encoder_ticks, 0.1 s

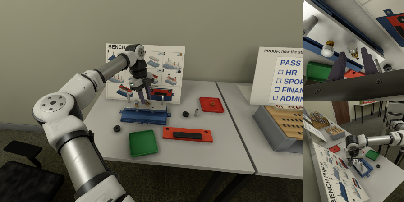R joints -52 100 88 79 66 97 -81, 786 76 77, -16 -20 -97, 79 -61 0, 32. Torso joints 494. Base. Head 5 40. Camera 255 7 516, 76 6 -64, 8 -100 0
1460,3190,3048,2943,2793,3146,1127,32,494,0,0,2048,2100,2504

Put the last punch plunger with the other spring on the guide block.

1473,3178,3047,2890,2772,3172,1158,32,494,0,0,2048,2099,2504
